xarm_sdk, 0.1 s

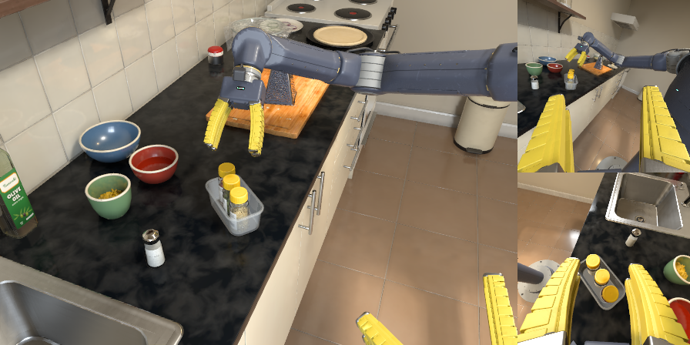R 654 -321 180, 23 71 -67, 95 -31 0, 76. L 443 163 286, 2 -100 -7, -93 -4 36, 110. Camera 650 438 689, -6 -80 -60, -100 7 0
right.set_servo_cartesian([653.5, -321.2, 180.3, 179.8, -47.9, 72.1])
right.set_gripper_position(588)
left.set_servo_cartesian([443.4, 162.6, 286.4, 101.0, -68.7, -9.3])
left.set_gripper_position(849)

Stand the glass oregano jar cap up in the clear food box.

right.set_servo_cartesian([645.1, -346.8, 212.5, 180.0, -48.0, 72.0])
right.set_gripper_position(848)
left.set_servo_cartesian([443.3, 162.5, 286.5, 101.1, -68.7, -9.3])
